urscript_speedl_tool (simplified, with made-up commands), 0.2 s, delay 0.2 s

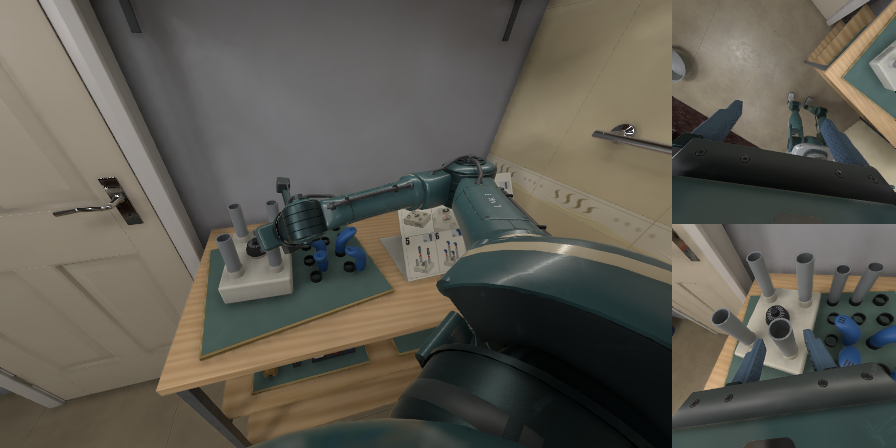R -146 334 418, -47 63 62, 80 0 60, 53. L -510 54 7, 0 100 0, 75 0 66, 110. Base. Head -41 36. Camera 549, 0 58 81, 100 0 0

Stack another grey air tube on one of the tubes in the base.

right: speedl(in_tool([0.101, 0.181, 0.029, -0.08, -0.03, 0.10]), a=5)
right: rq_move(132)
left: speedl(in_tool([0.000, 0.000, 0.000, 0.00, 0.00, 0.00]), a=5)
left: rq_move(0)
set_base([0.000, 0.000, 0.00])
set_head([0.00, 0.00])
